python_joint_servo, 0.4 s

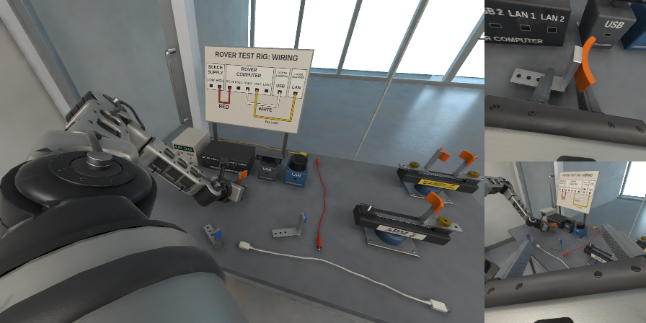R joints 17 54 -1 112 -47 66 -68, 400 -184 1150, 16 99 -7, 97 -14 20, 110. L joints 60 85 -115 112 -22 -48 -55, 393 464 827, 76 29 -58, 36 -93 0, 36. Torso joints 443. Base. Head 52 38. Camera 93 68 1328, 49 62 -62, 79 -62 0
right.servo_j([0.300, 0.945, -0.009, 1.958, -0.817, 1.158, -1.185])
right.gripper.move(0.110)
left.servo_j([1.047, 1.479, -2.004, 1.962, -0.384, -0.835, -0.954])
left.gripper.move(0.036)
torso.move(0.443)
base.move(0.000, 0.000, 0.000)
head.move(0.906, 0.663)

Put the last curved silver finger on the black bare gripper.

left.gripper.move(0.000)
